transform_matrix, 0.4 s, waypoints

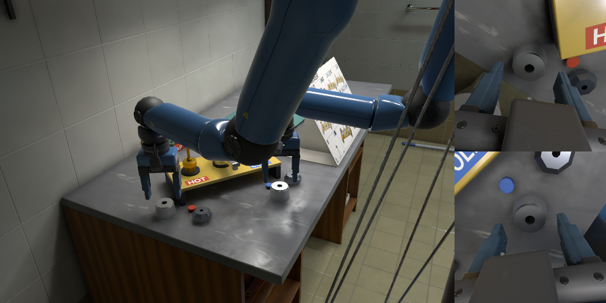R 397 -18 67, 0 0 -100, -66 -75 0, 69. L 548 259 67, 0 0 -100, -65 -76 0, 69. Base. Camera -223 632 601, 71 -54 -45, -63 -78 -5
right matrix: 0.753 -0.658 -0.001 0.397 -0.658 -0.753 0.002 -0.018 -0.002 -0.001 -1.000 0.067; gripper: 0.069
left matrix: 0.759 -0.651 -0.002 0.548 -0.651 -0.759 0.000 0.259 -0.002 0.001 -1.000 0.067; gripper: 0.069
base: 0.000 0.000 0.000

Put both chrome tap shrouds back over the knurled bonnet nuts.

right matrix: 0.753 -0.658 -0.001 0.398 -0.658 -0.753 0.002 -0.018 -0.002 -0.001 -1.000 0.023
left matrix: 0.752 -0.659 -0.001 0.548 -0.659 -0.752 0.000 0.259 -0.001 0.000 -1.000 0.023
